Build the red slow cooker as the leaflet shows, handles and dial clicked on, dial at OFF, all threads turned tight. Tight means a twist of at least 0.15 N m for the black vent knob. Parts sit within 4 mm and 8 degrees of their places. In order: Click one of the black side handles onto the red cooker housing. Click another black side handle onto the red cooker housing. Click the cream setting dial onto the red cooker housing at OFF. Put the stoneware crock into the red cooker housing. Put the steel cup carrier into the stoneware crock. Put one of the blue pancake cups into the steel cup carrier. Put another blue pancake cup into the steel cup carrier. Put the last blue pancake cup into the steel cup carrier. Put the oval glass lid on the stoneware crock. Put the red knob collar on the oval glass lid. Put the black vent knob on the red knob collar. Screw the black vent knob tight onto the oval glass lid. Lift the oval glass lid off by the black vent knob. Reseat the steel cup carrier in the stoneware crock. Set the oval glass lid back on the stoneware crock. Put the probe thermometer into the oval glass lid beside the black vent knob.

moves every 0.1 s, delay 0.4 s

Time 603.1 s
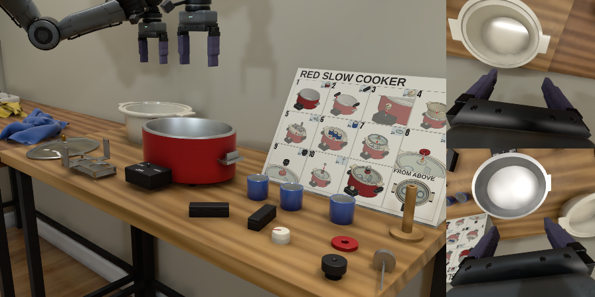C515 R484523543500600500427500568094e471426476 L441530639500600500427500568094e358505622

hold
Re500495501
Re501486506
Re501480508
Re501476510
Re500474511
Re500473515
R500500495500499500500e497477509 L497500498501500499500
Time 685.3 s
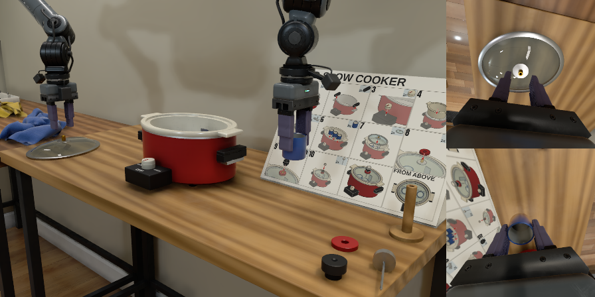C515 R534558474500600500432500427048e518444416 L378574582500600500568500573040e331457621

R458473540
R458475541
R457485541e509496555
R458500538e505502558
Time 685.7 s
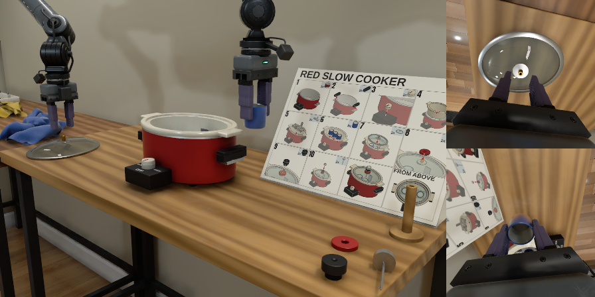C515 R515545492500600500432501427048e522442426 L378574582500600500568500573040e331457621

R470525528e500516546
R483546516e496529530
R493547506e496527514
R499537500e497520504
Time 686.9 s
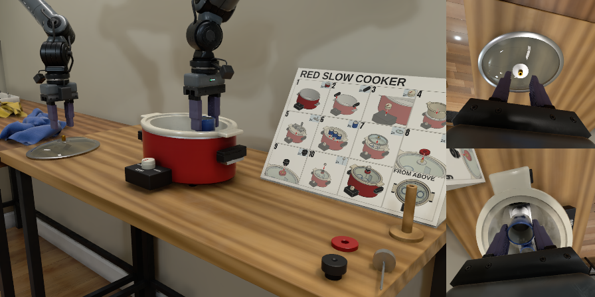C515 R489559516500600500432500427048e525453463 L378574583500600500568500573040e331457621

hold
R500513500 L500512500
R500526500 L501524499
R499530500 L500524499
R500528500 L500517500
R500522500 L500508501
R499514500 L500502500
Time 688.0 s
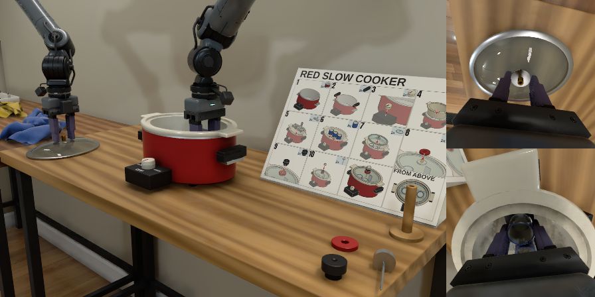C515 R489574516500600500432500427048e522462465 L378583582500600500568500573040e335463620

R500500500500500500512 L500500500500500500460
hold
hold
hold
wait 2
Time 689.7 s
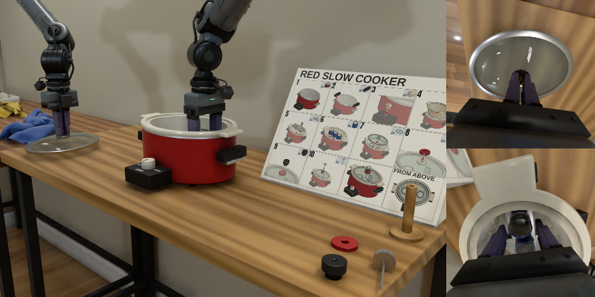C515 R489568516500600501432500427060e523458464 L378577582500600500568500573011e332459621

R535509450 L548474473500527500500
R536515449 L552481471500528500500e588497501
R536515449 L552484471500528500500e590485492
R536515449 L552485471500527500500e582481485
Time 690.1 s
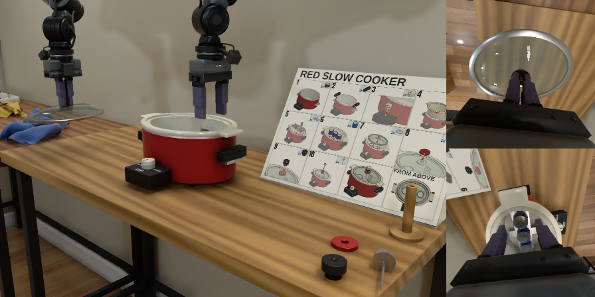C515 R495550508500600501432501427065e526447450 L385554578500600500576500565011e336451624

R535515449 L551485471500527500500e575476476
R535515448 L551485470500527499500e565475473
R536515449 L552485471500527499500e554481471
R535515449 L552486471500527500500e546488469
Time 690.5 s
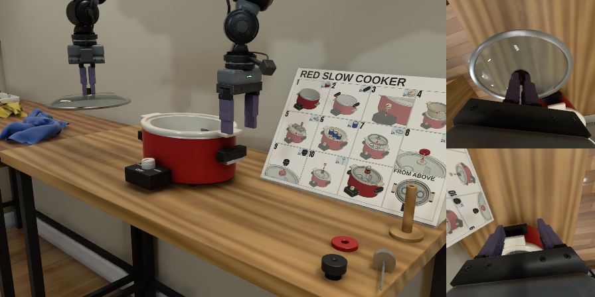C515 R511555486500600501432500427068e521445424 L408544566500600500596500528011e374449625

R535514450 L552485471500527499500e542489468
R536514449 L552485471500526499500e538487465
R535516449499500500500 L551485471500526500500
R534518452 L552486471500528499500
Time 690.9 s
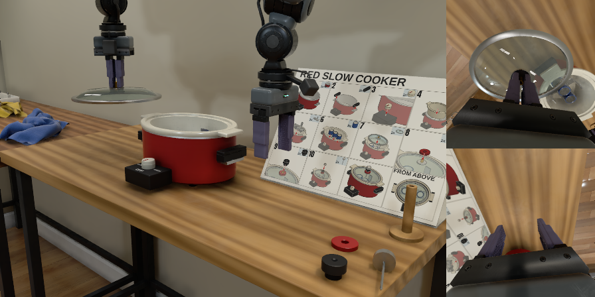C515 R527562463500600501432500427068e513444408 L431538553500600500599500486011e403440613

R531522458 L552489472500528499500e528495462
R521526471 L547502473500526500500
R511527485 L540516477500523500500
R503520495 L526524486500513499500
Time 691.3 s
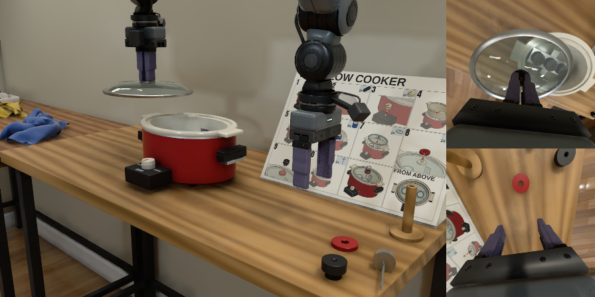C515 R542568440499600500432500427068e509444402 L454532540499600500585501447011e421434598

R500510500 L512525495
R499504501 L503518499500500499500
L500509501
L500503501
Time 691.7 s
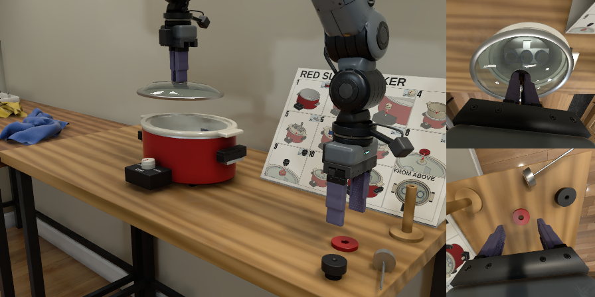C515 R552579426499600500432499427068e513448409 L475533528499600500557501418011e433435580

hold
hold
hold
hold
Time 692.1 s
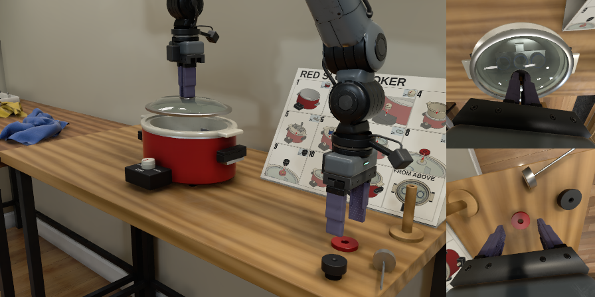C515 R552582426500600500432500427068e513450410 L478542526501600500554500416011e435440576

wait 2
R500511500 L500507500500504501500
R500521500 L500515500499508501500
R499521500e502515510 L499515500499506500500
R500515501e499512505 L500510500500503500500
R500507500 L501507500
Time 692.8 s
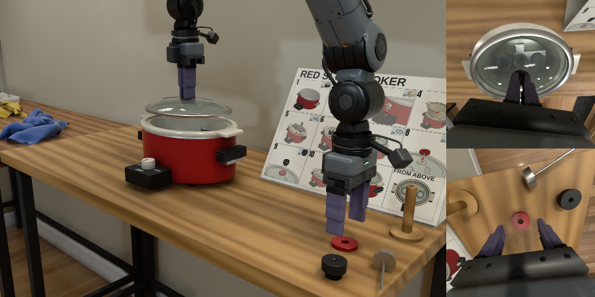C515 R552583426500600500432500427068e513450410 L478542526500600500554500416011e434440576

R501502500 L501505500
L500503500
R500500500 L500502500
hold
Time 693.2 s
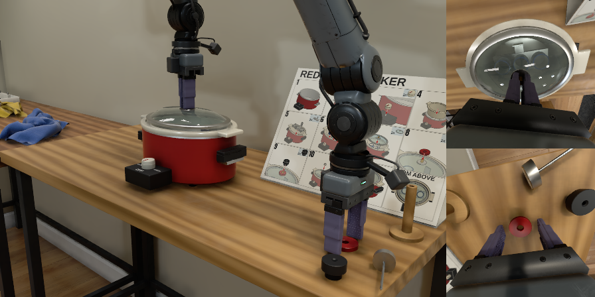C515 R552591426499600500432499427068e514456414 L478549526499600500547500412011e435443575

hold
R500500500500500500467 L500500500500500500518
hold
hold
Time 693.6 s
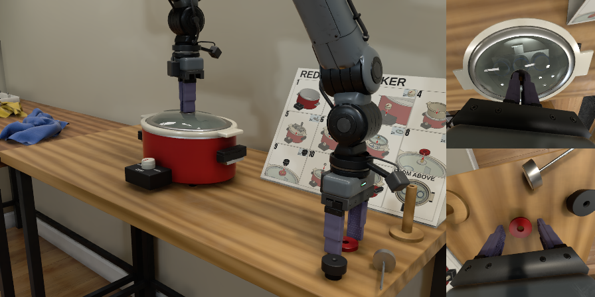C515 R552591426500600500432500427068e514457415 L478551526500600500547500412011e435445574

hold
hold
hold
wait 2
R499485502 L500488500
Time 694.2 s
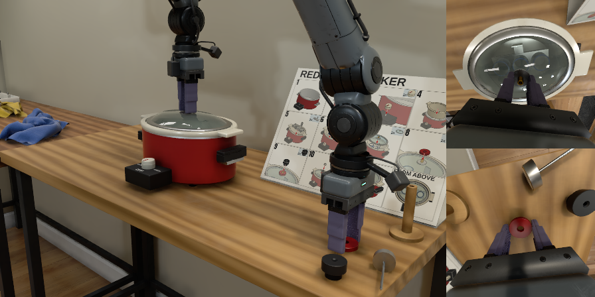C515 R552591426500600500432500427045e514457415 L478551526500600500547500412029e435445574

R495470507 L498477502499499499472
R487462518 L493480508493496494500
R477462531 L484491516488492488500e466497561
R471469539 L476502522482489484500e449506573
R470475541 L474510522478488483500e433521573
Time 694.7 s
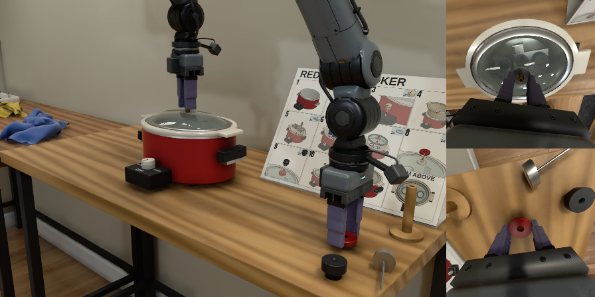C515 R552586427500600500432500427044e514455413 L477547526500600500547500412029e435444575

R467478544 L473514523477487484500e420531566
R465479545 L474513523477488484500e414534551
R465479546 L479510520481491487500
R466479546 L485507514487494491500
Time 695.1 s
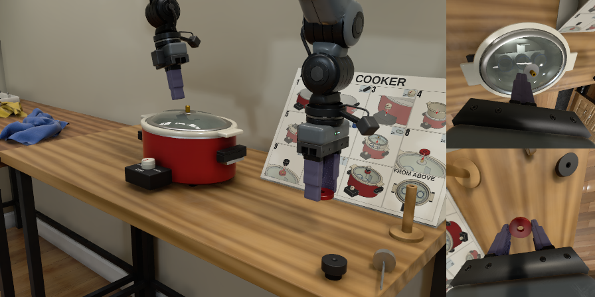C515 R542571441500600500432500427044e510446404 L470544534521596480555472421000e421442597

R467479546 L493504507493497495500
R466479546
R466478546e518501531
R466478546
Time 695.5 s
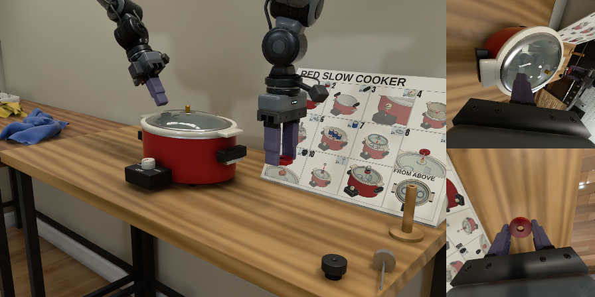C515 R526561461500600500432500427044e511444405 L460549543544580459557440444000e387455620

R466479546
R466479546
R466479546
R465479547e513492563
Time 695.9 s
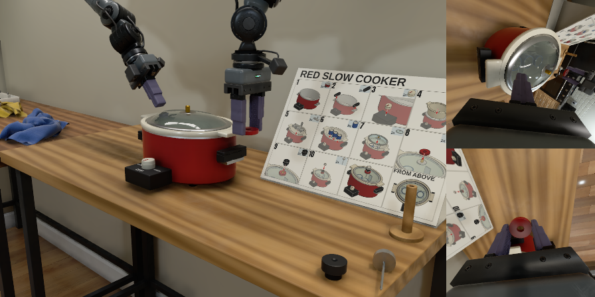C515 R511551481500600500432500427044e517446416 L459550544547577456556436447000e380458621

R465479546e509475572
R466479546e502469574
R466484545e495477569 L500500500
R467493545e489491562
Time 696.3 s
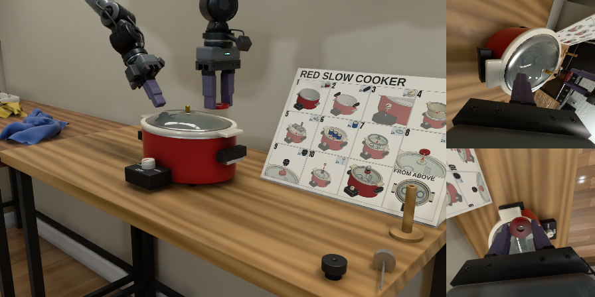C515 R495542502500600500432500427044e525447437 L459550544547577456556436447000e380458621

R474506534
R484516520
R494517508
R499511502
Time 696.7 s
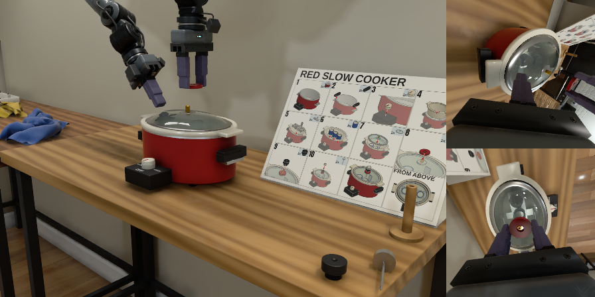C515 R480534522500600500432500427044e525437469 L459550544547577456556436447000e380458621

hold
R500501500
hold
hold
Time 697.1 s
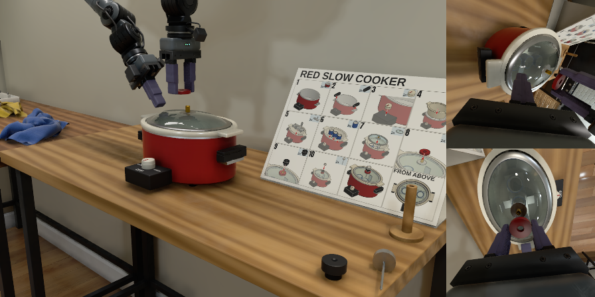C515 R474540530500600499432499427044e521440484 L459550544547577456556436447000e380458621

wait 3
R507506494
R512512490
R510513491
R505511495
R502510498
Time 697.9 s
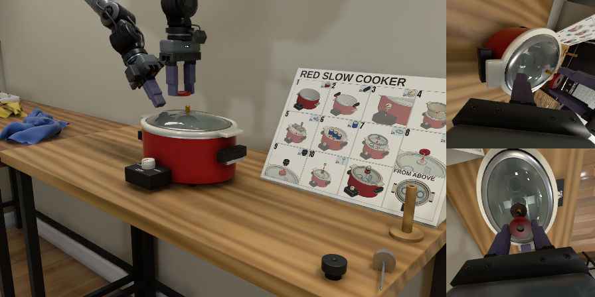C515 R474541530500600500432500427044e521441484 L459550544547577456556436447000e380458621

R500510499
R500510500
R500509501
R500506500
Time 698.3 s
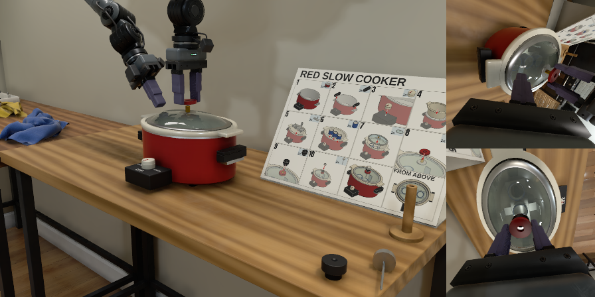C515 R478546527500600500432500427044e523444479 L459550544547577456556436447000e380458621

hold
hold
R500500500500500500512
hold
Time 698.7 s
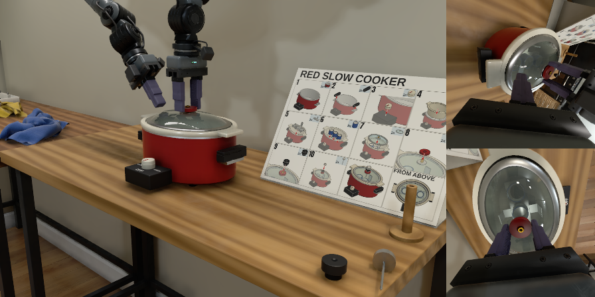C515 R478550527500600500432500427044e522447479 L459550544547577456556436447000e380458621

hold
hold
hold
hold
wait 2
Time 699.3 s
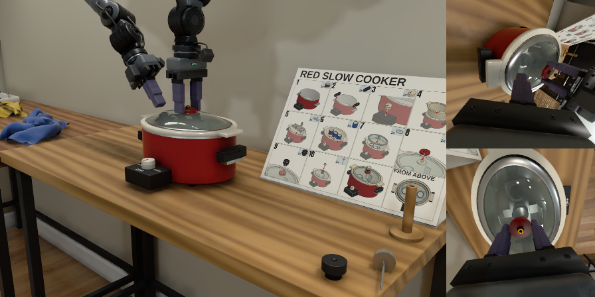C515 R478551527500600500432500427044e522447479 L459550544547577456556436447000e380458621

R501485499
R503473494500500500504e505480491
R513483476
R522501457
R525511448500500500500
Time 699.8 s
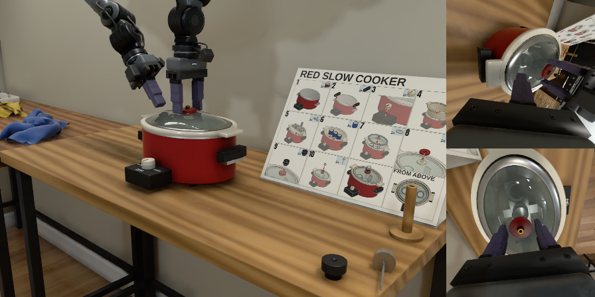C515 R478550526500600500432499427056e522447479 L459550544547577456556436447000e380458621

R526514447
R527516447e497501435
R527516446e491500434
R527516447e484505431
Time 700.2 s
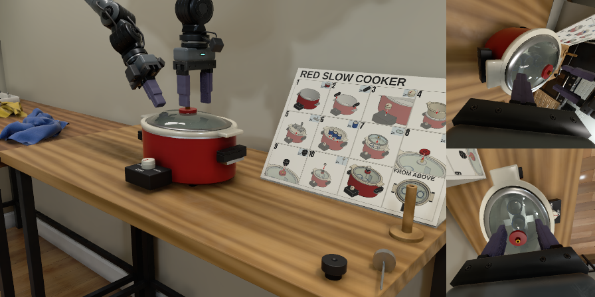C515 R485545513500600500432500427060e526442467 L459550544547577456556436447000e380458621

R526516447e478505435
R527516447
R527515447
R526515447500496500500
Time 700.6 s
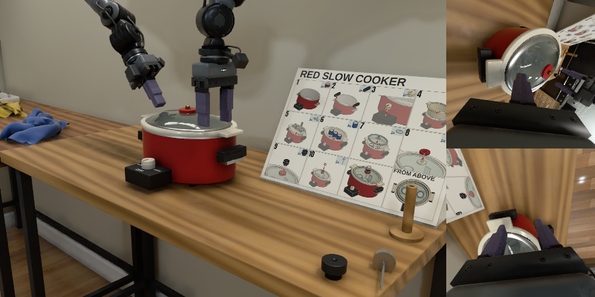C515 R497552490500600500432500427060e525443437 L459550544547577456556436447000e380458621

R527515448500492500500
R527516448500489500500
R527516448500487499500
R527515447500487499500
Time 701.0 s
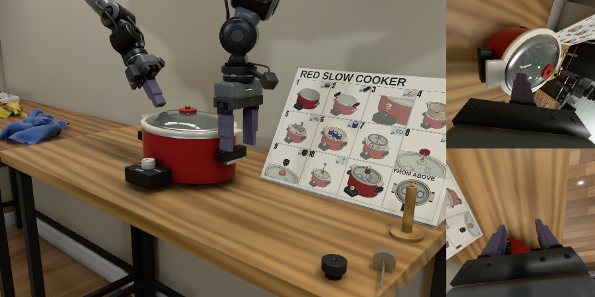C515 R509559466500600500432500426060e514444410 L459550544547577456556436447000e380458621

R526515447500487500500
R526515447500487500500
R527515447500487500500
R526515448500487499500
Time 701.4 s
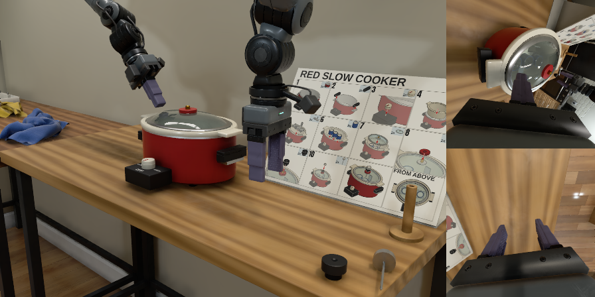C515 R521566442500600500446500416060e504442396 L459550544547577456556436447000e380458621

R525514452500488499500
R520511461500491500500
R514508473500493500500
R508505484
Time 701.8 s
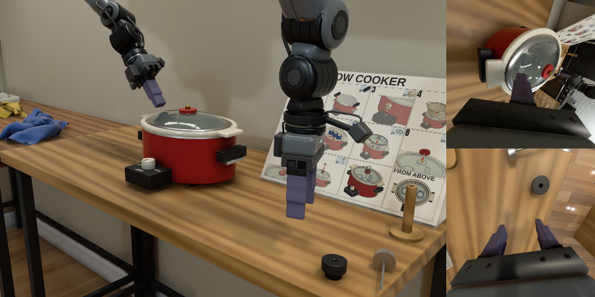C515 R533573419499600500464500407060e501441393 L459550544547577456556436447000e380458621

R504503492500498499500
R502501497
hold
R500500500
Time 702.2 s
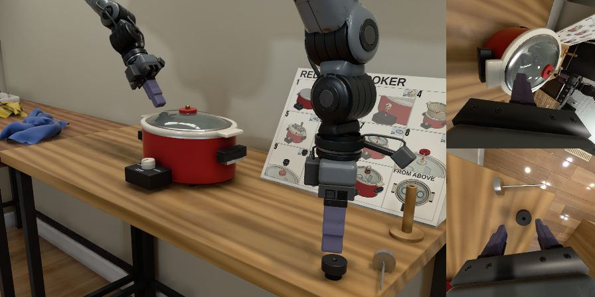C515 R541578403499600500476500403060e503443395 L459550544547577456556436447000e380458621

hold
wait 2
R500514500
R499527500e511518516
R498526501 L500500501
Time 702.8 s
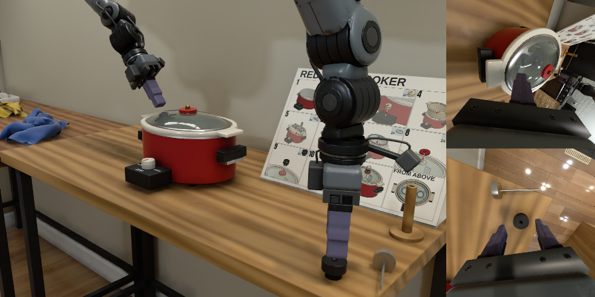C515 R542578402500600501477501403060e503443395 L459550544547577456556436447000e380458621

R498518499
R501509501500500500500
hold
hold
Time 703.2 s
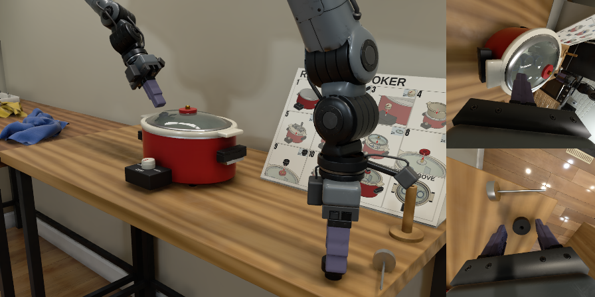C515 R541586402500600501478501403060e506447399 L459550544547577456556436447000e380458621

R501499499500500500467
hold
hold
hold
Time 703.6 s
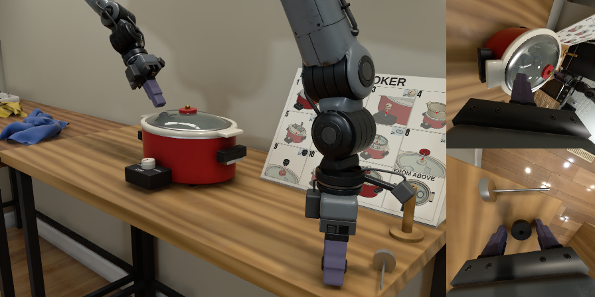C515 R541589402500600500477500403060e508451402 L459550544547577456556436447000e380458621

hold
hold
hold
hold
